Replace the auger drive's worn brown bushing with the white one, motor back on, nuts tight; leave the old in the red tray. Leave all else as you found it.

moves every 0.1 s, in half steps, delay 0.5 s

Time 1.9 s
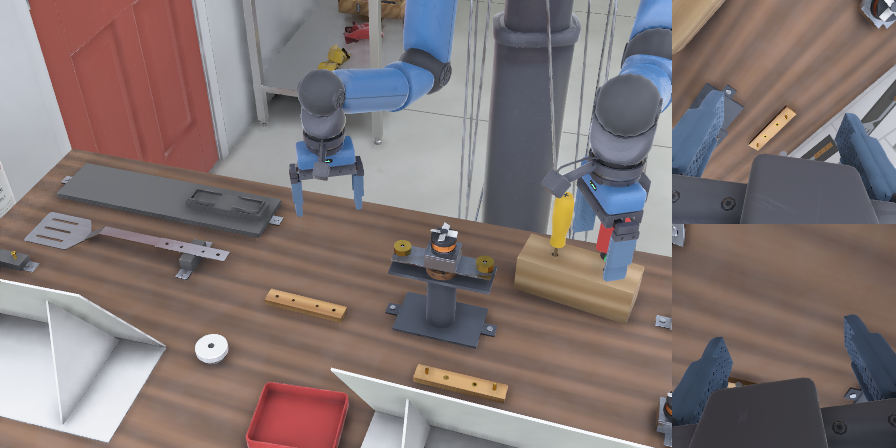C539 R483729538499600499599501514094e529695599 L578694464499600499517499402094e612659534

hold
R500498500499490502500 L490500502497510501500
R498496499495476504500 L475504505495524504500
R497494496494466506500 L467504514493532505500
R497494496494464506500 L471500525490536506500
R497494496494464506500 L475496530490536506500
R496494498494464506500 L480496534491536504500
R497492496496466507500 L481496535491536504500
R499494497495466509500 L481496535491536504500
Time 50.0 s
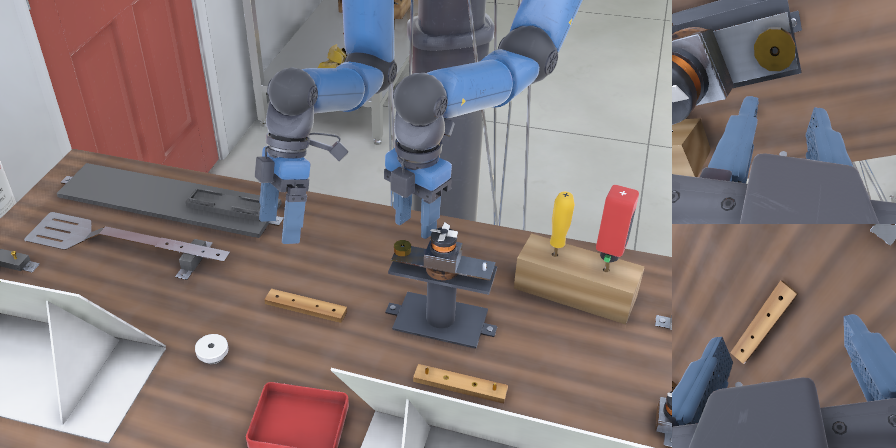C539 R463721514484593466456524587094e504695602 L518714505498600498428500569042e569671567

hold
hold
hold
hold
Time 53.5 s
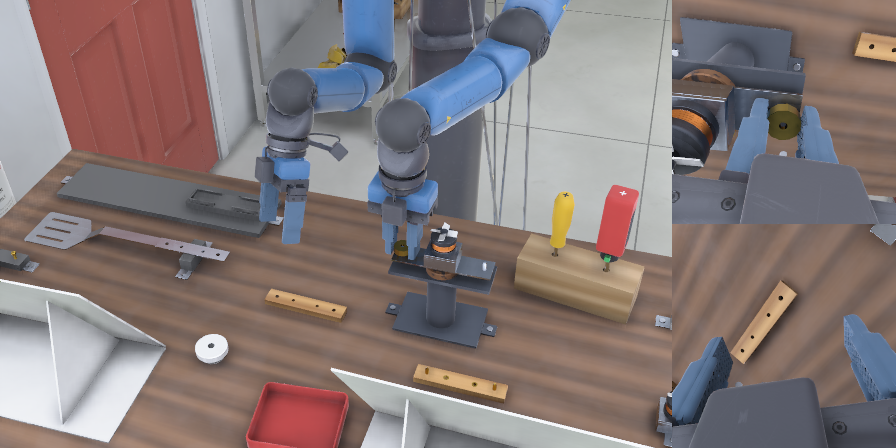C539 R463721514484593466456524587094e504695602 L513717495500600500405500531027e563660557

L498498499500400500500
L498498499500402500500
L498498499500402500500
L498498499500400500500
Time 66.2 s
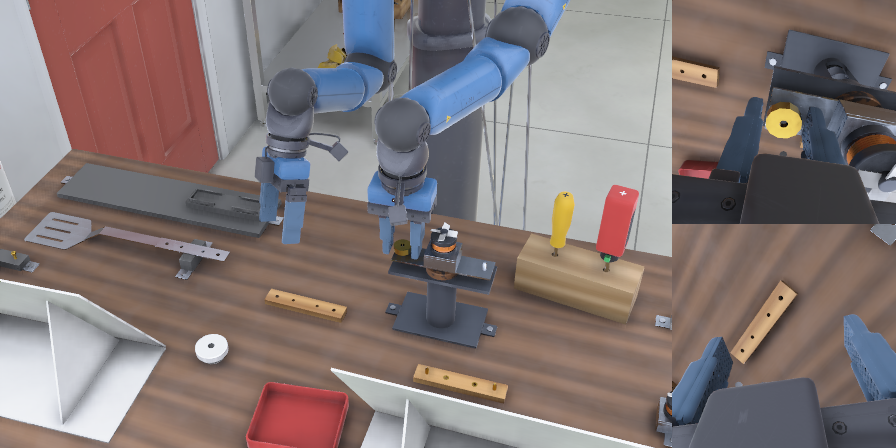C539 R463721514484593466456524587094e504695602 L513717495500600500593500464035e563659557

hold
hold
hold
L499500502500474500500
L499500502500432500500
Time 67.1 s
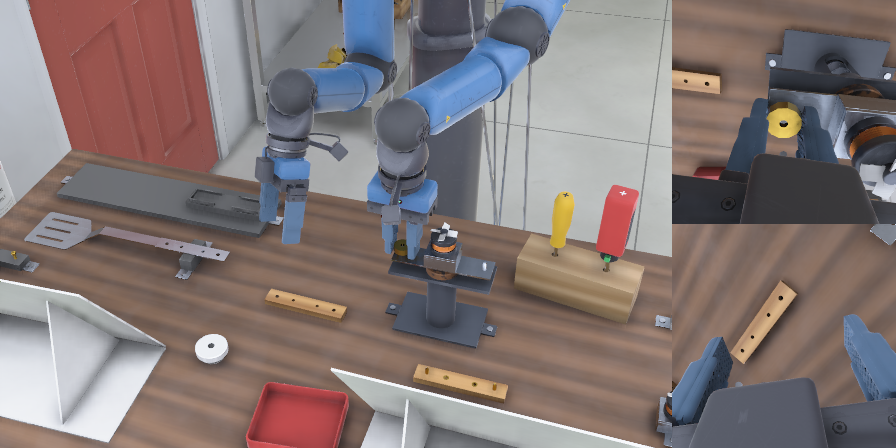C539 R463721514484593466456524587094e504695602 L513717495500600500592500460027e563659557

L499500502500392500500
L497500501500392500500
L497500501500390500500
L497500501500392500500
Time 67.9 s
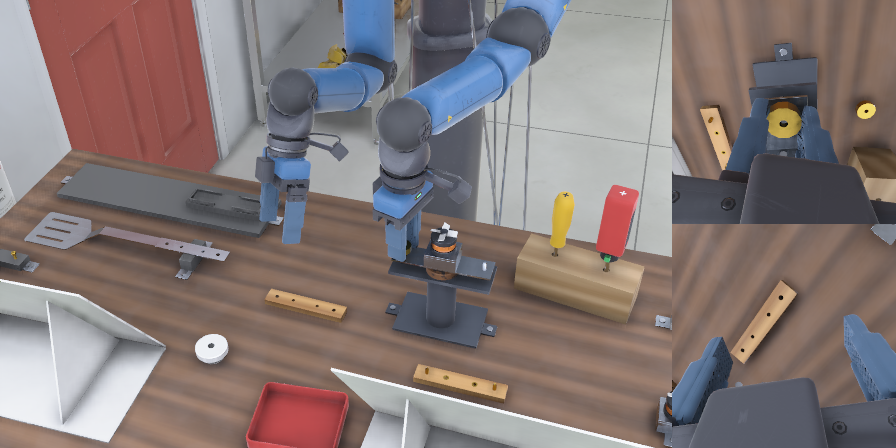C539 R463721514484593466456524587094e504695602 L513717495500600500550500587027e563660557

L496500498500392500500
L496500498500390500500
L497500496500390500500
L497500496500392500500
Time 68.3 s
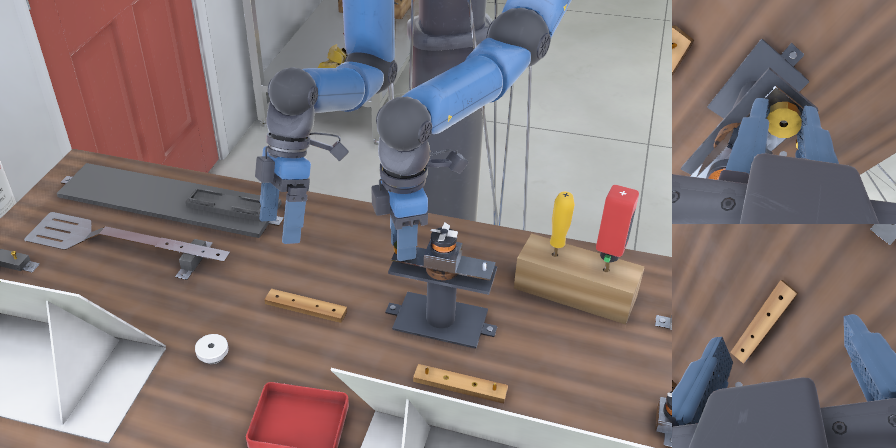C539 R463721514484593466456524587094e504695602 L513717495500600500470500595027e563660557

L499500497500392500500
L499500497500392500500
L499500497500392500500
L499500497498392499500
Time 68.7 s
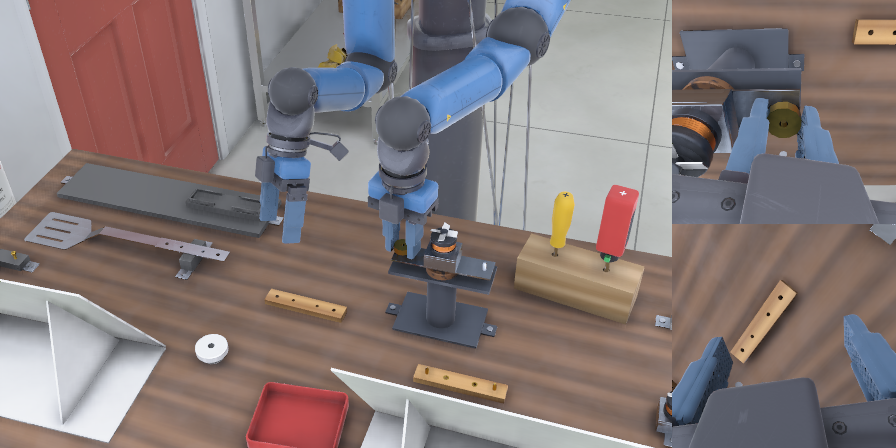C539 R463721515484593466456524586094e504695602 L513717495500600500410500543027e563660557

L499500497498390499500
L501500498500390500500
L501500498500392500500
L501500498500392500500
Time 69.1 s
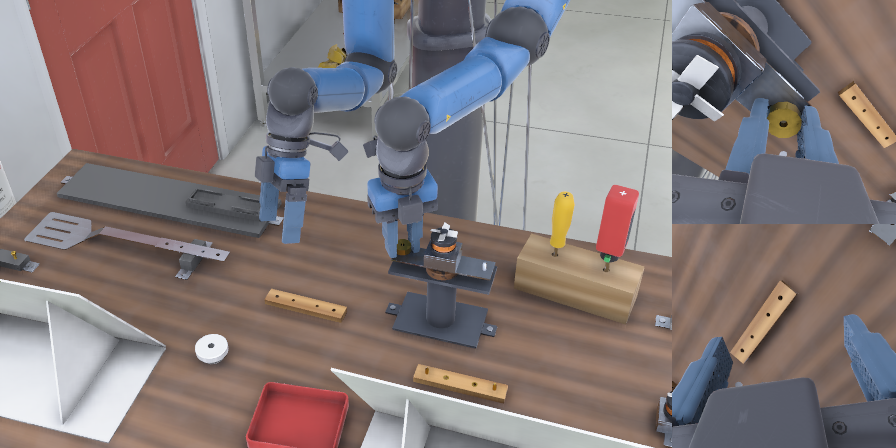C539 R463721515484593466456524587094e504695602 L513717495500600501407500463027e563659557

L501500498500392500500
L501500498500392500500
L502500501500416500500
L502500501500460500500
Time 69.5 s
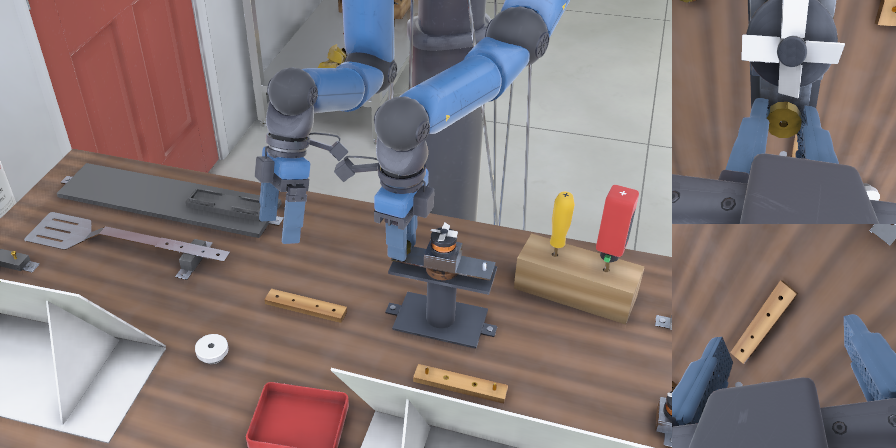C539 R463721514484593466456524587094e504695602 L513717495500600500464500407027e563659557

L502500501500490500500
hold
hold
L502500501500500500510
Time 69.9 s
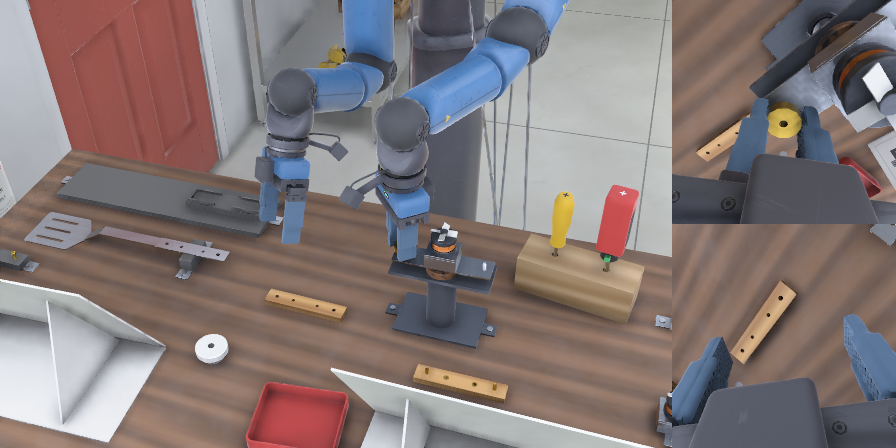C539 R463721514484593466456524587094e504695602 L513717495500600500544500410027e563659557

L502500501500500500508
hold
hold
hold
hold
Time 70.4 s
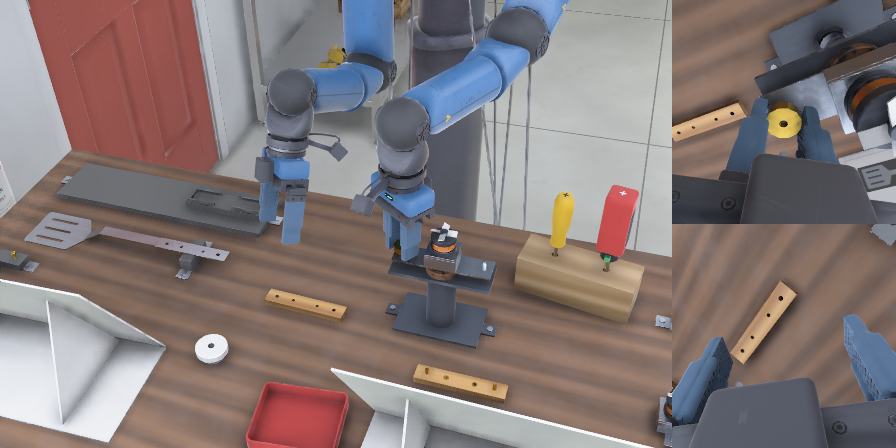C539 R463721514484593466456524587094e504695602 L513717495500600500559500419027e563659557

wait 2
L498500499500524500500
L498500499500568500500
L500498500500598500500
L500498500500608500500
L500500500500608500500
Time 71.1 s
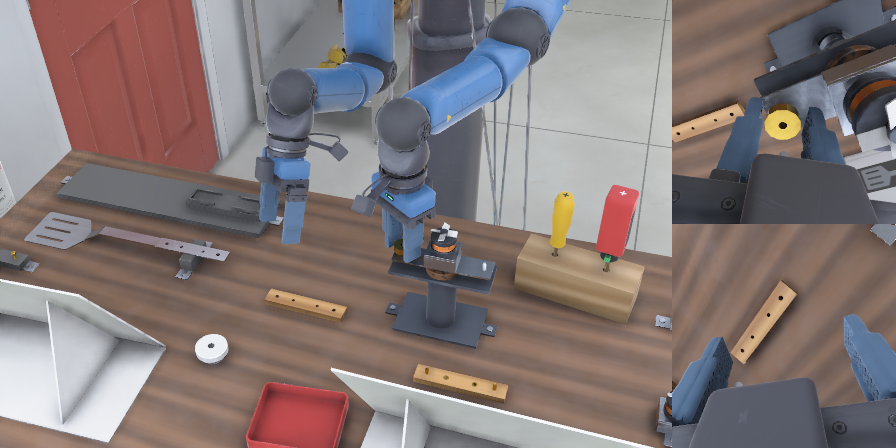C539 R463721514484593466456524587094e504695602 L513717495500600500559500419035e563660557

L499500502500608500500
L501500503500608500500
L502500501500608500500
L500498500500608500500
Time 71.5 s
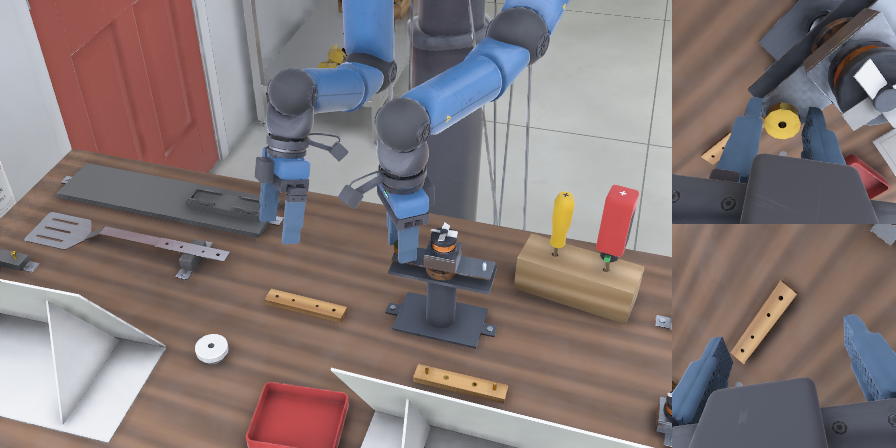C539 R463721514484593466456524587094e504695602 L513717495500600500520500402035e563659557

L500498500500608500500
L500500500500610500500
L500500500500610500500
L500500500500608500500
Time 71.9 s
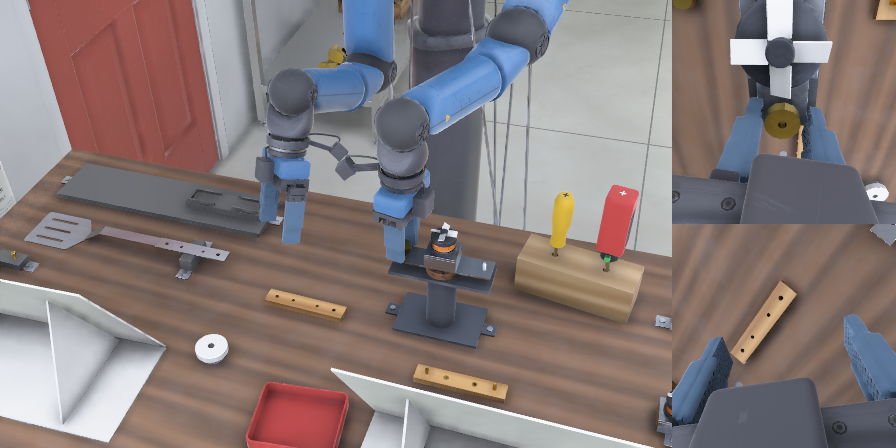C539 R463721514484593466456524587094e504695602 L513717495500600500441500419035e563659557

L500498500500608500500
L500498500500608500500
L500500500500608500500
L502500501500608500500
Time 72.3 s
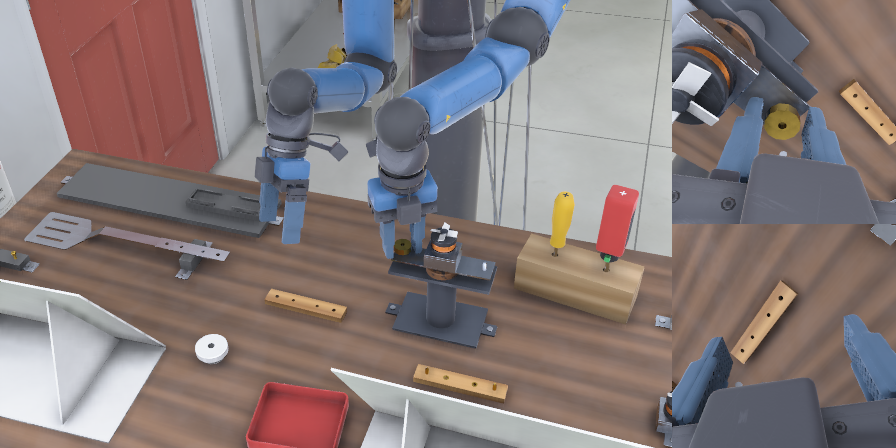C539 R463721514484593466456524587094e504695602 L513717495500600500401500488035e563659557

L502500501500608500500
L500500500500608500500
L500500500500608500500
L500498500500608500500
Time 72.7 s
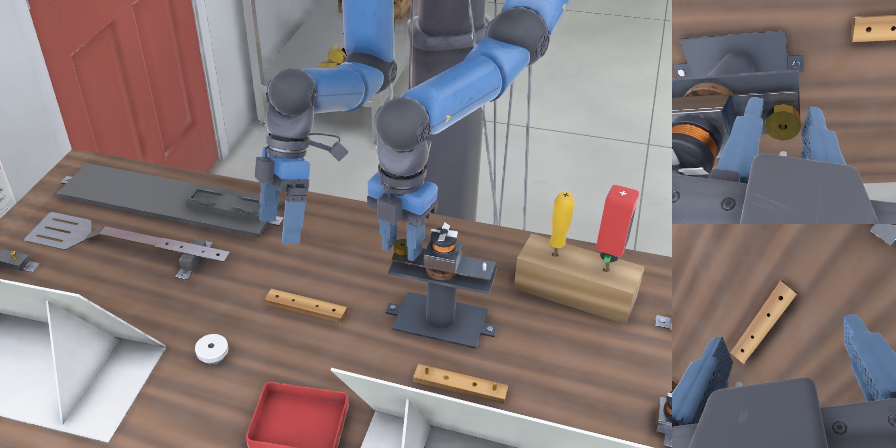C539 R463721514484593466456524587094e504695602 L513717495500600500424500565035e563659557

L499498502500608500500
L499500502500608500500
L500500500500608500500
L500500500499608502500
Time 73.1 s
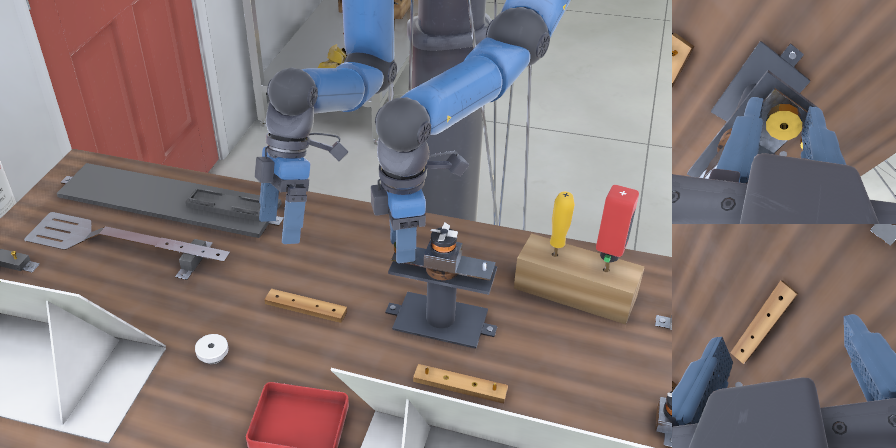C539 R463721514484593466456524587094e504695602 L513717495500600500495500600035e563659557

L500498500499608502500
L502500501498610499500
L500500500498608499500
L500500500500584500500
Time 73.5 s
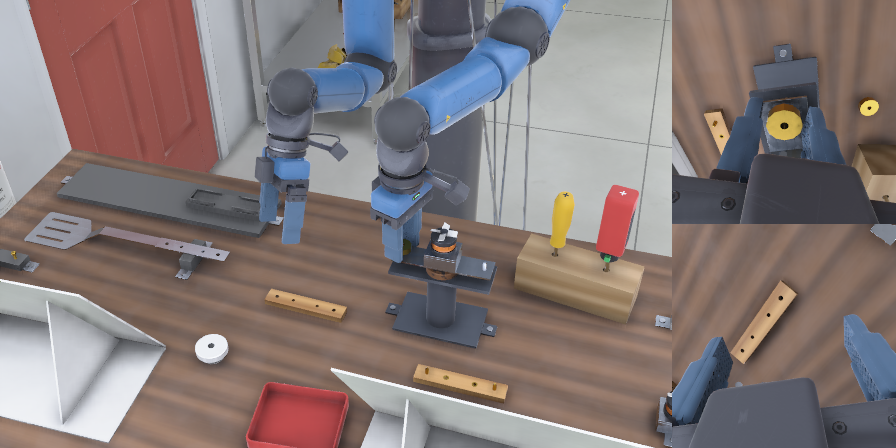C539 R463721514484593466456524587094e504695602 L513717495500600500570500571035e563659557

L500498500500540500500
L500498500500510500500
hold
L500500500500500500484
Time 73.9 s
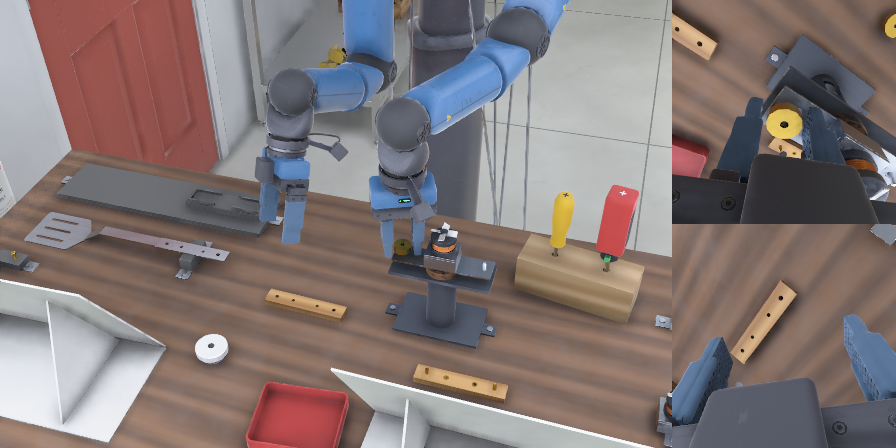C539 R463721514484593466456524587094e504695602 L513717495500600500600500497035e563659557

hold
hold
hold
hold
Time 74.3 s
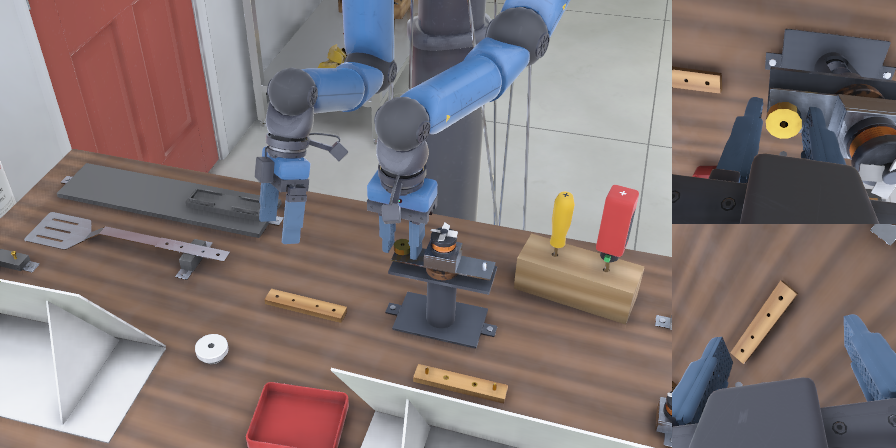C539 R463721514484593466456524587094e504695602 L513717495500600500591500460035e563659557

hold
L499500502500474500500
L499498502500430500500
L499498502500402500500
L499500502500394500500
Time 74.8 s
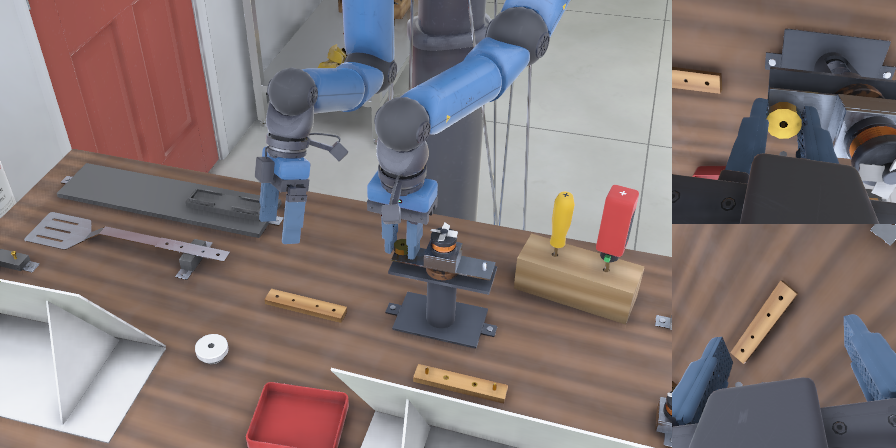C539 R463721514484593466456524587094e504695602 L513717495500600500591500460027e563659557

L499500502500392500500
L499498502500392500500
L499498502500392500500
L497498501500392500500
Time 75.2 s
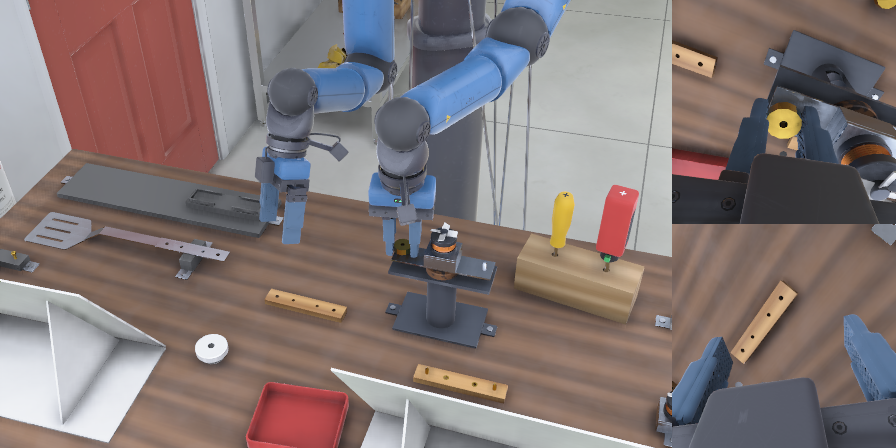C539 R463721514484593466456524587094e504695602 L513717495500600500600500493027e563659557

L497498501500392500500
L497498501499392502500
L497500501500390500500
L498498499500390500500
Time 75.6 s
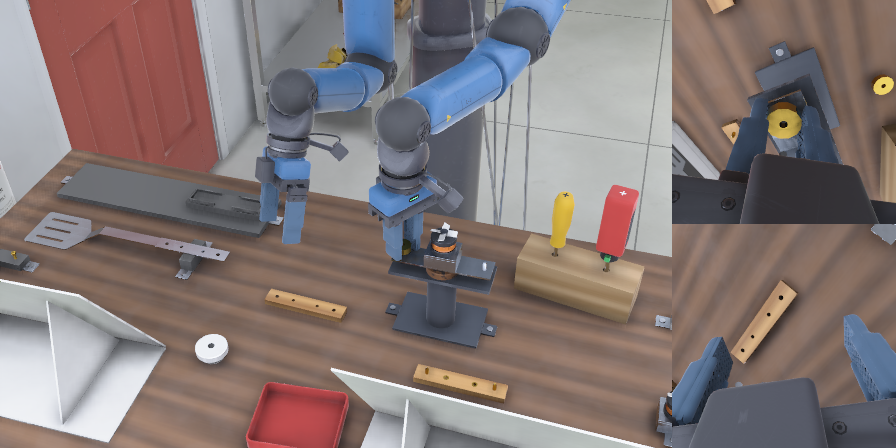C539 R463721514484593466456524587094e504695602 L513717495500600500574500568027e563659557

L496498498499392502500
L496498498499392502500
L496498498499392502500
L496498498500392500500
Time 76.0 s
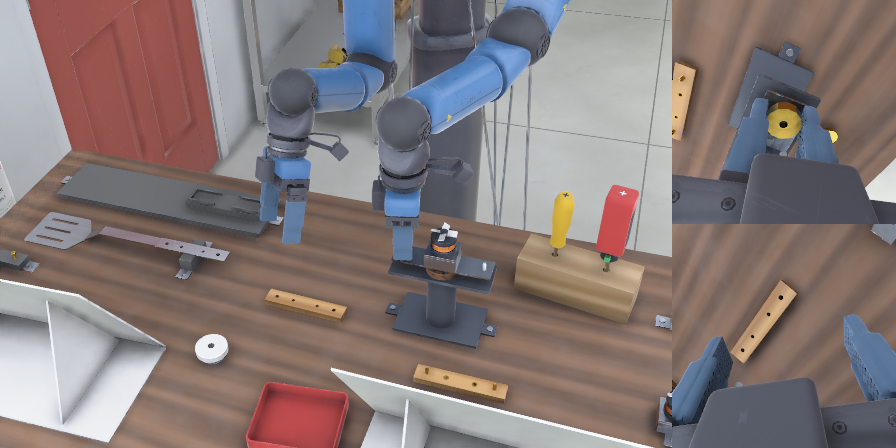C539 R463721514484593466456524587094e504695602 L513717495500600500500500600027e563660557

L497498496500392500500
L497498496499392502500
L499498497497390501500
L499498497498390499500
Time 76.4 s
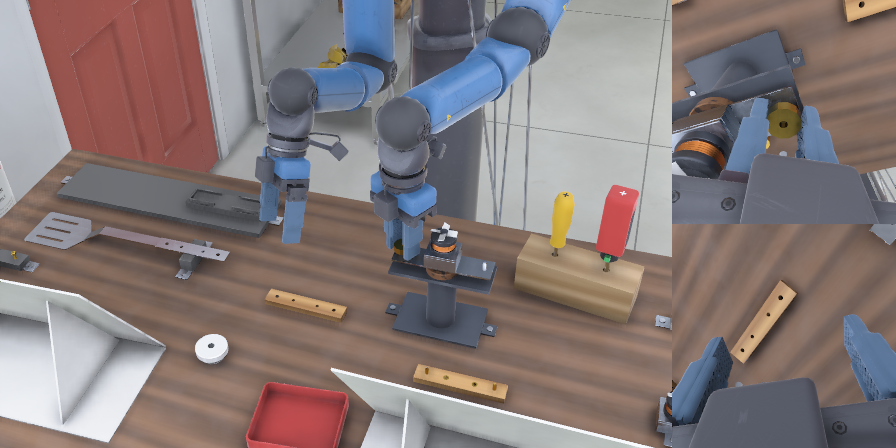C539 R463721514484593466456524587094e504695602 L513717495500600500427500568027e563660557

L499498497500392500500
L499498497500392500500
L499498497500392500500
L501498498500392500500
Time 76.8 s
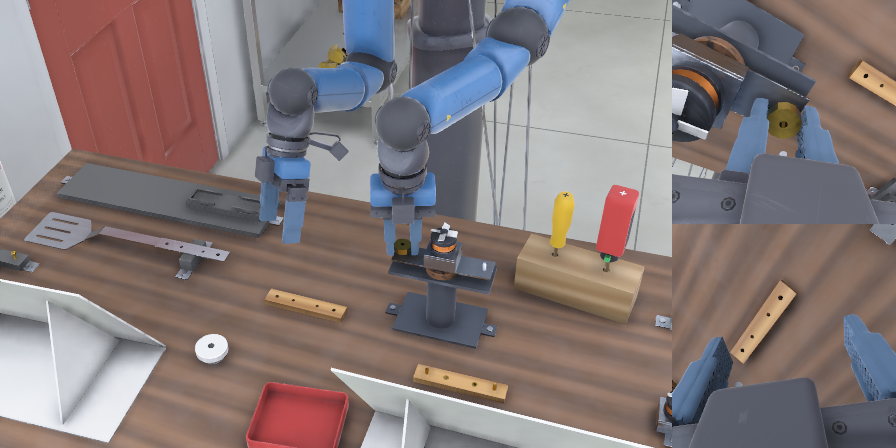C539 R463721515484593466456524587094e504695602 L513717495500600500400500493027e563659557

L501498498500390500500
L501498498500390500500
L501498498500392500500
L501498498500392500500
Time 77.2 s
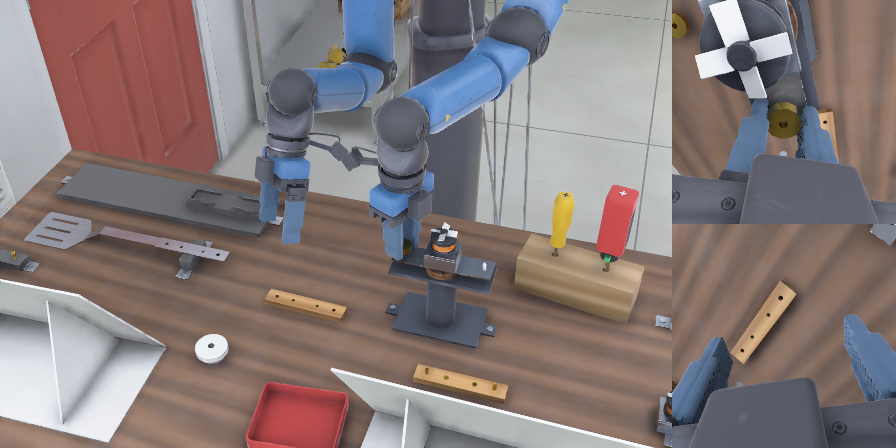C539 R463721514484593466456524587094e504695602 L513717495500600500437500422027e563659557

L502500501500416500500
L502500501500460500500
L502500501500490500500
hold
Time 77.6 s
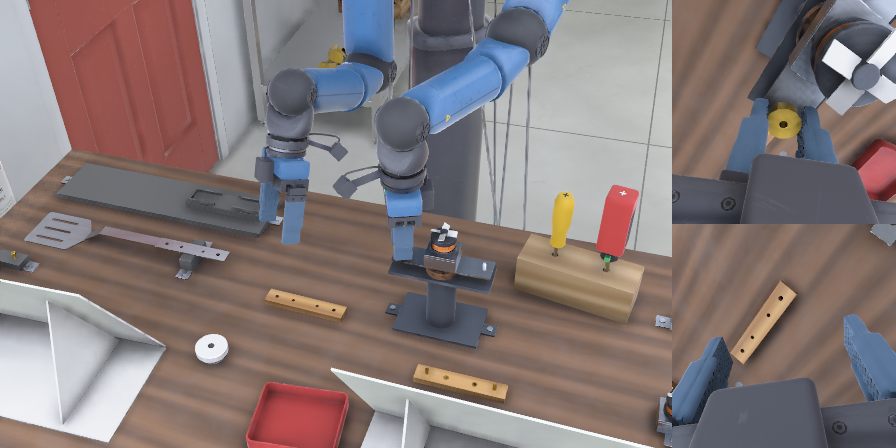C539 R463721514484593466456524587094e504695602 L513716495500600500515500401027e563659557

hold
L502500501500500500510
L502500501500500500508
hold
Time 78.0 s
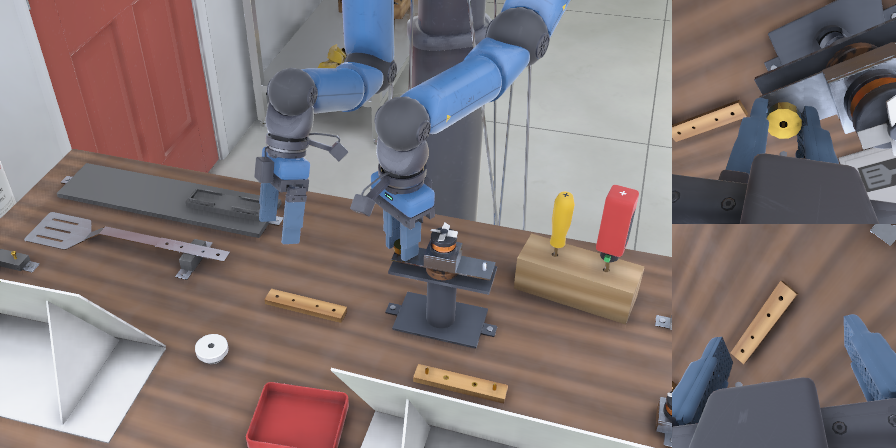C539 R463721514484593466456524587094e504695602 L513716495500600500559500419027e563659557

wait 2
L500498500
L498498499500524500500
L498498499500568500500
L500500500500598500500
L500500500500608500500
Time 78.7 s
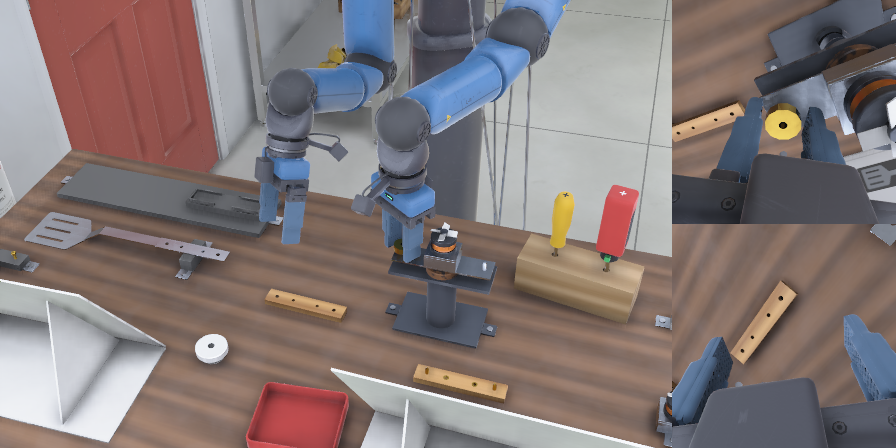C539 R463721514484593466456524587094e504695602 L513717495500600500559500420035e563660557

L502500501500608500500
L499498502500608500500
L499498502500608500500
L500498500500608500500
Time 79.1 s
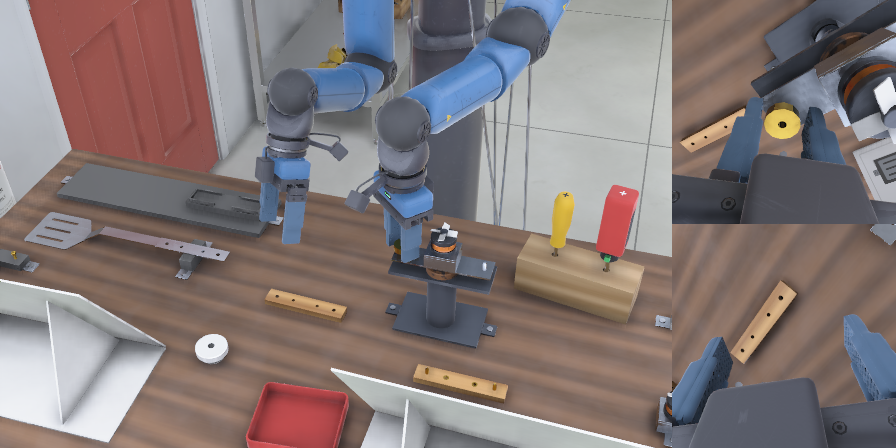C539 R463721514484593466456524587094e504695602 L513716495500600500539500408035e563659557

L500500500500608500500
L500500500500608500500
L500500500500610500500
L502500501500608500500
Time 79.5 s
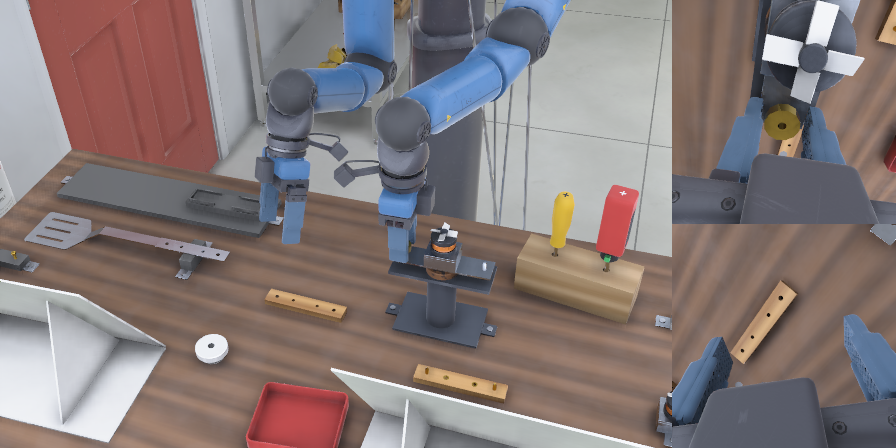C539 R463721514484593466456524587094e504695602 L513717495500600500459500409035e563659557

L502500501500608500500
L500500500500608500500
L500498500500608500500
L500498500500608500500
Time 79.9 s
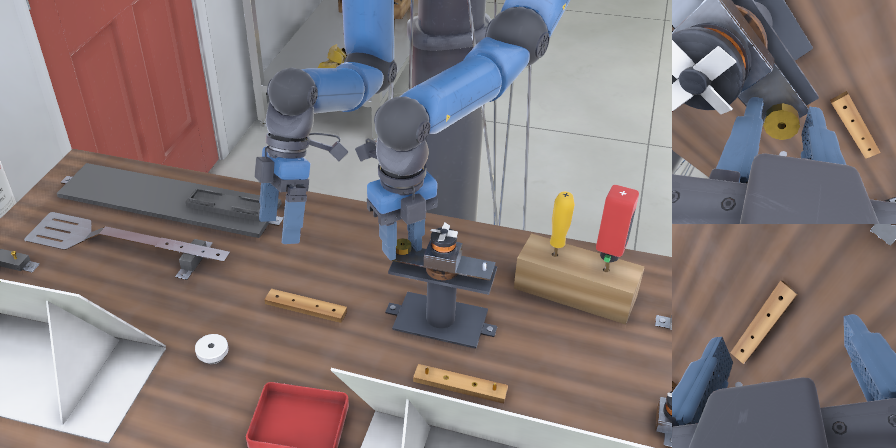C539 R463721514484593466456524587094e504695602 L513716495500600500405500468035e563659557

L500500500500608500500
L500500500500608500500
L500498500500608500500
L500498500500608500500
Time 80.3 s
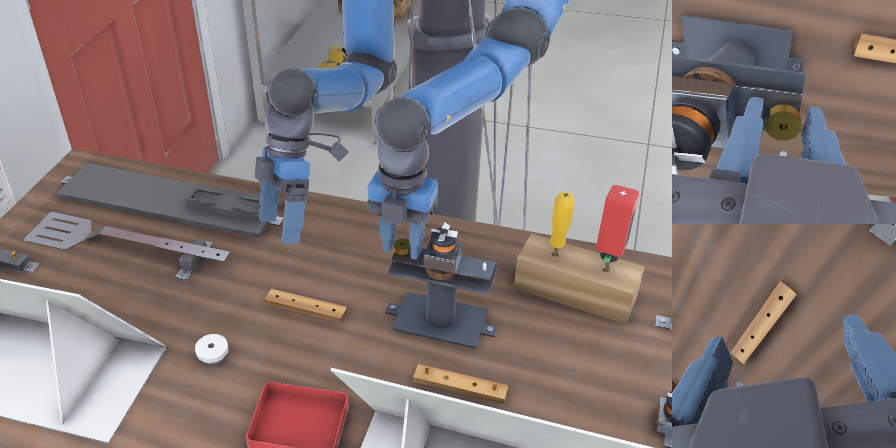C539 R463721514484593466456524587094e504695602 L513717495500600500412500548035e563659557

L501500503500608500500
L501500503500608500500
L500500500500608500500
L500500500499610502500
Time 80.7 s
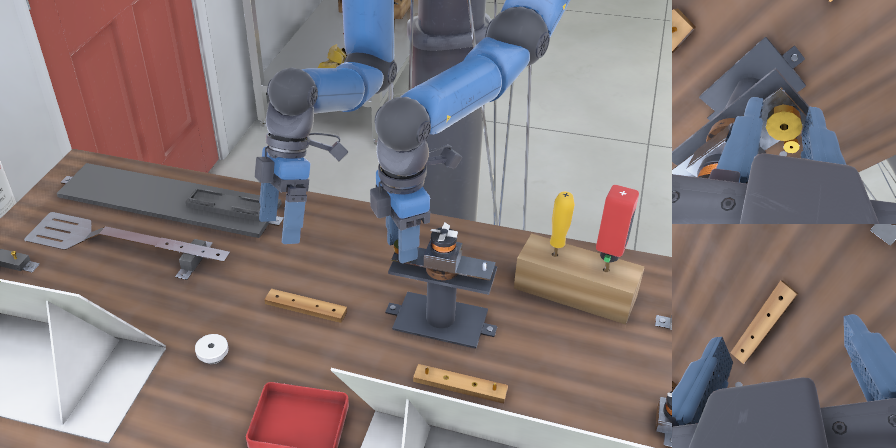C539 R463721514484593466456524587094e504695602 L513717495500600500475500597035e563659557

L500500500499610502500
L500500500498608499500
L500498500498608499500
L500498500500608500500
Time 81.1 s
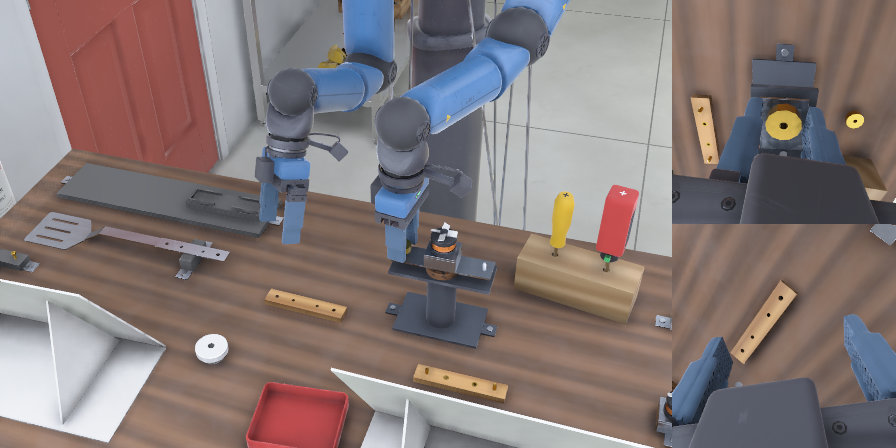C539 R463721514484593466456524587094e504695602 L513716495500600500554500584035e563659557

L500500500500584500500
L500500500500540500500
hold
hold
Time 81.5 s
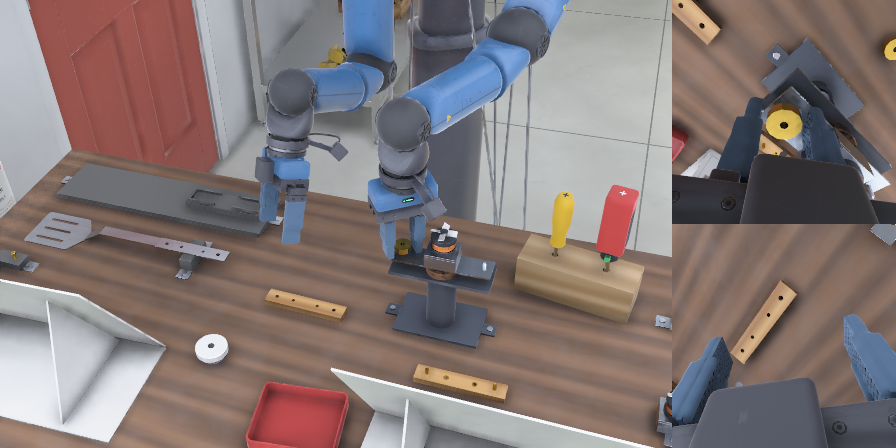C539 R463721514484593466456524587094e504695602 L513717495500600500598500518035e563659557

L500498500500500500484
hold
hold
hold
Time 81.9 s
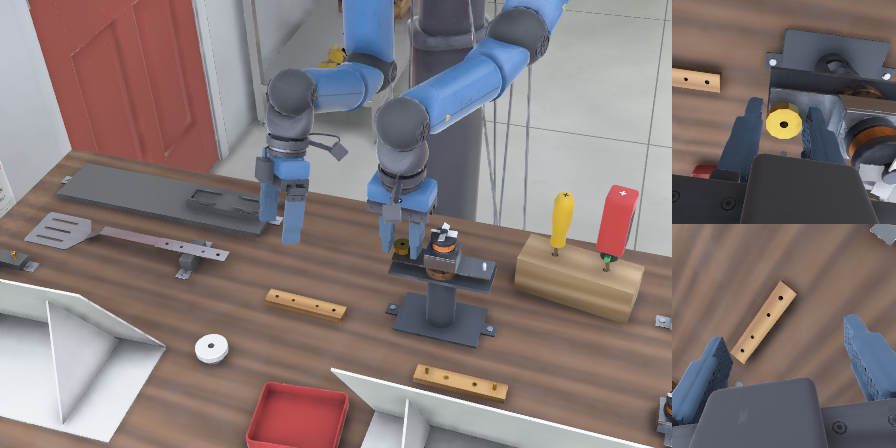C539 R463721514484593466456524587094e504695602 L513717495500600500592500460035e563659557

hold
hold
L501500503500474500500
L501500503500432500500
L499500502500402500500
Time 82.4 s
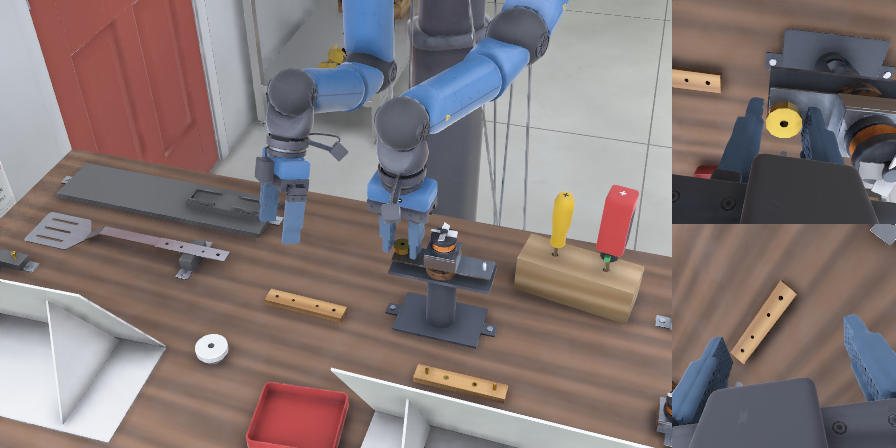C539 R463721514484593466456524587094e504695602 L513716495500600500592500460028e563659557

L499500502500392500500
L499498502500392500500
L499498502500392500500
L499498502500392500500
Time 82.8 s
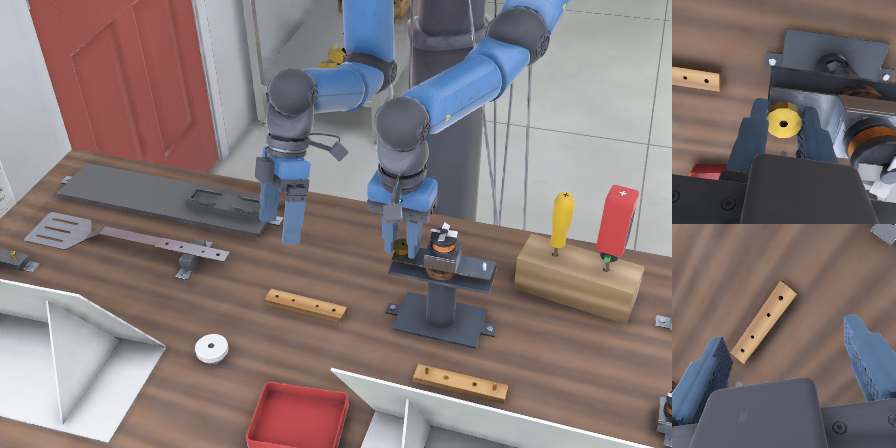C539 R463721514484593466456524587094e504695602 L513716495500600500594500467027e563659557

L497498501500392500500
L497498501500392500500
L497498501499392502500
L497496501499392502500
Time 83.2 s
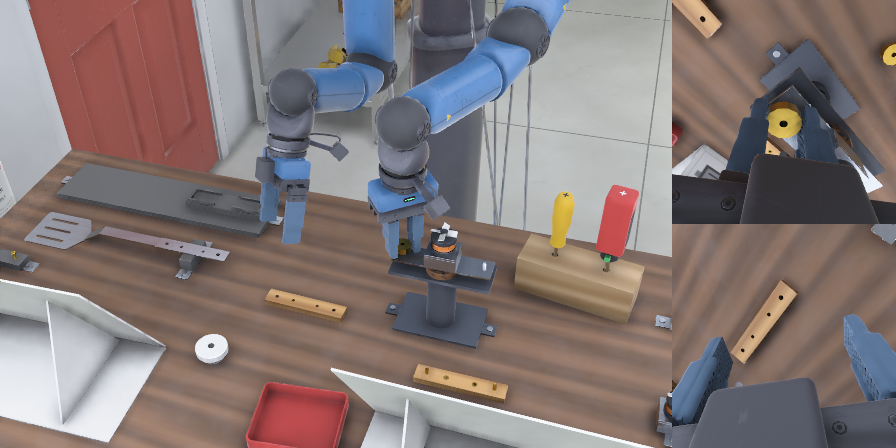C539 R463721514484593466456524587094e504695602 L513716495500600500590500543027e563659557

L498496499500392500500
L496496498500392500500
L496496498499390502500
L496496498499390502500
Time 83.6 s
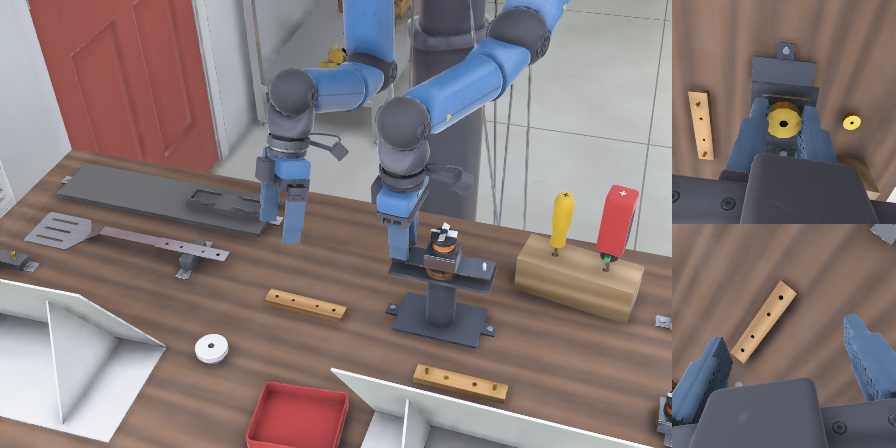C539 R463721514484593466456524586094e504695602 L513716495500600500531500595027e563659557

L496496498500392500500
L497496496500392500500
L497494496499392502500
L499494497497392501500
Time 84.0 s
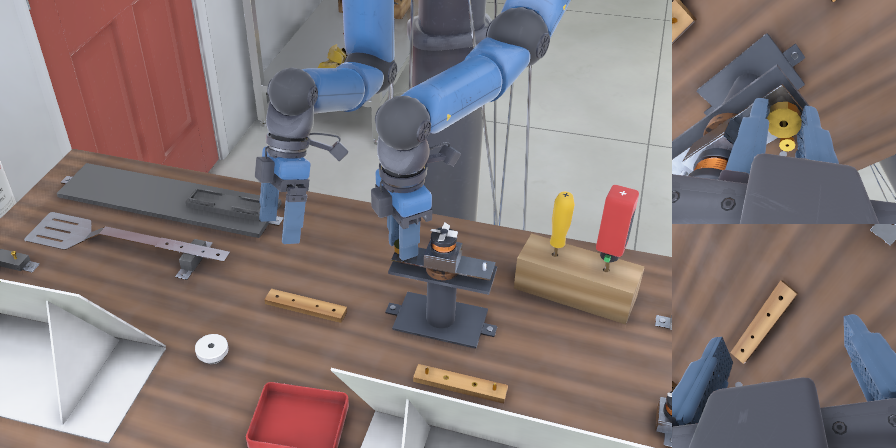C539 R463721514484593466456524587094e504695602 L513716495500600500451500587027e563660557

L499494497498392499500
L499494497500390500500
L499494497500390500500
L499494497498392499500
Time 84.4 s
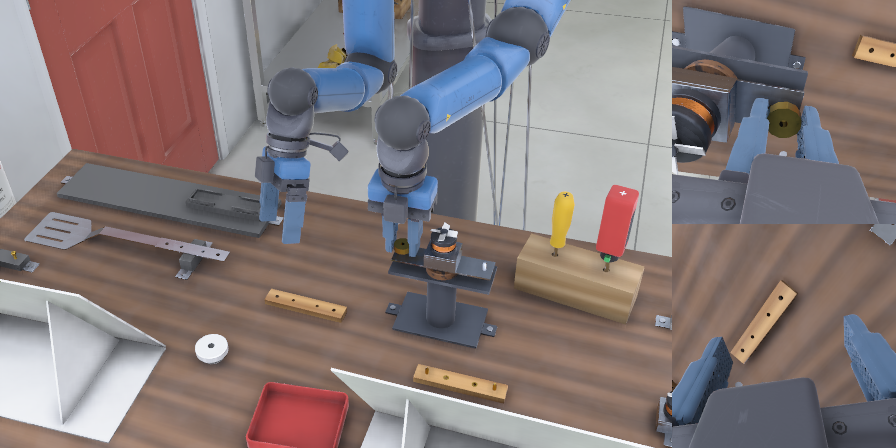C539 R463721514484593466456524587094e504695602 L513716495500600501403500523027e563659557

L501494498498392499500
L501492498500392500500
L501492498500392500500
L503496499498390499500
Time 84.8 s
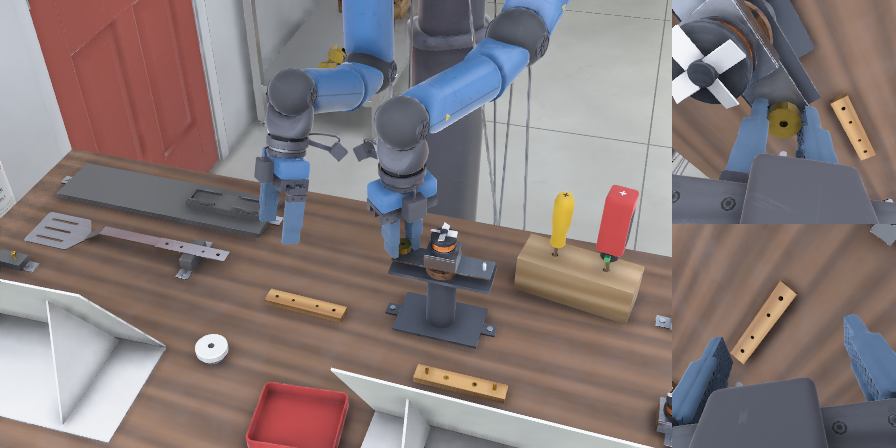C539 R463721514484593466456524587094e504695602 L513716495500600501417500445027e563660557

L502500501498392499500
L500500500500416500500
L500500500500460500500
L500500500500490500500
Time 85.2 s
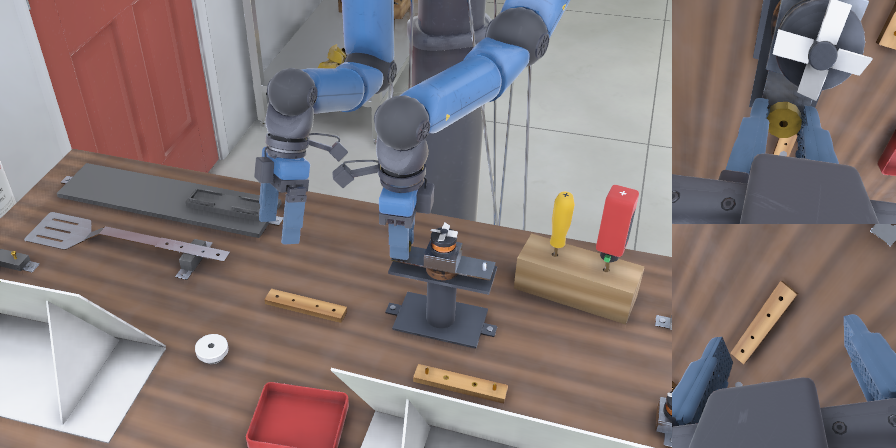C539 R463721514484593466456524587094e504695602 L513716495500600501484501401027e563659557

hold
hold
hold
hold
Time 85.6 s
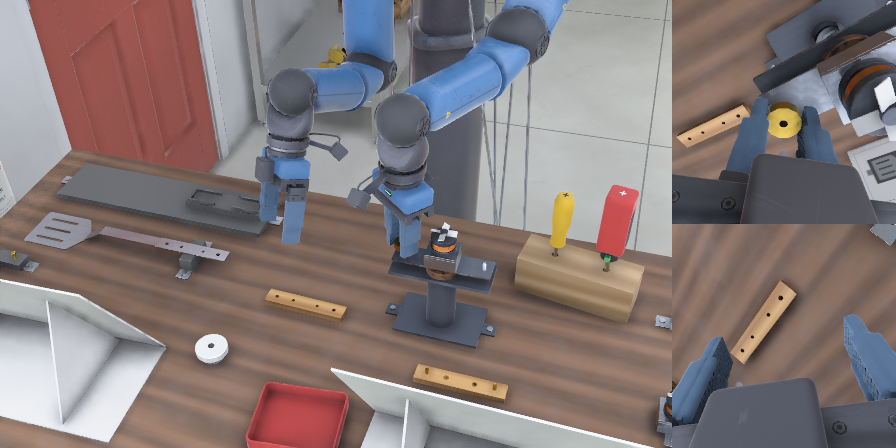C539 R463721514484593466456524587094e504695602 L513715495500600500556500417027e563659557

L501498503
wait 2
L502488501
L502480501500508500500
L502484501500544500500
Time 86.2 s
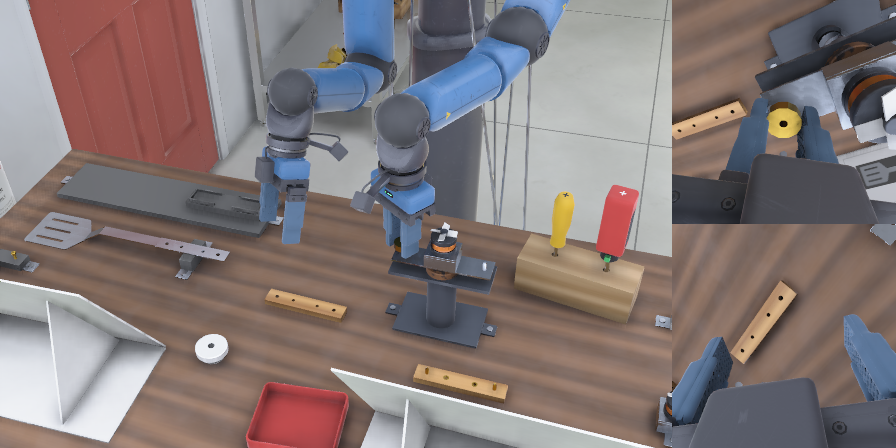C539 R463721514484593466456524587094e504695602 L513715495500600500559500420027e563659557

L500494500500584500500
L500498500500602500500
L500498500500606500500
L500500500500606500500
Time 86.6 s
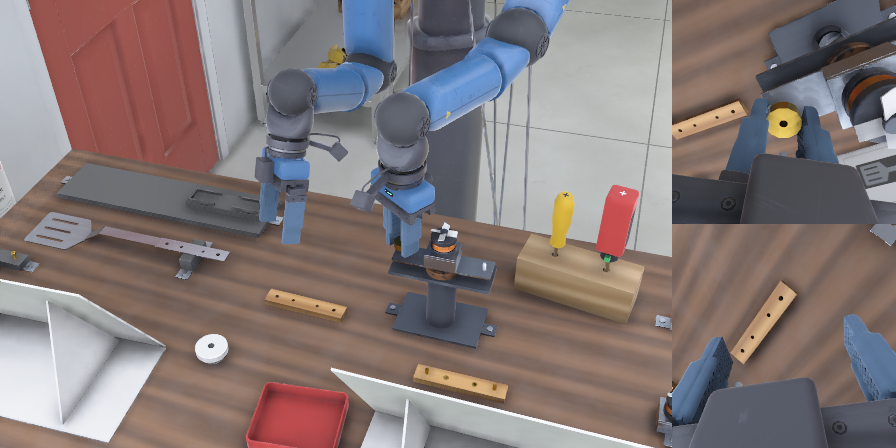C539 R463721514484593466456524587094e504695602 L513714495500600500559500420027e563660557

L500500500500604500500
L500498500500604500500
L499498502500606500500
L499500502500606500500
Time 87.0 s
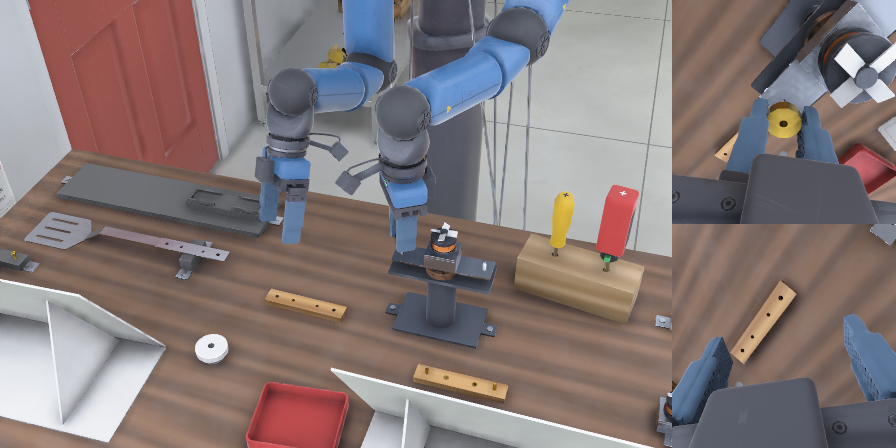C539 R463721514484593466456524587094e504695602 L513712495500600500511500401027e563659557

L503500504500600500500
L510500519500570500500
L518504539500538500500
L528510558500528500500
